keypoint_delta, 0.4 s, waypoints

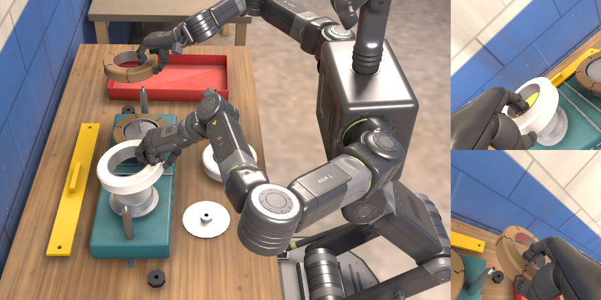R -186 834 1251, -25 96 9, -90 -27 35, 24, tips 16 29 124, 24 68 126, 6 68 126, -10 43 56, -22 42 51. L -132 849 869, -20 98 1, 98 20 -5, 27, tips 15 -26 123, 23 -68 125, 6 -68 126, -10 -43 56, -22 -42 51. Base. Camera 1851, 2 68 73, 100 -4 0

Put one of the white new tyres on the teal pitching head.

R493548593487497509516504502t504532487i497480493m499481491r500500501l500500500 L497520506482497500511503495t504469488i498517494m499519491r500501501l500500500 B500500500
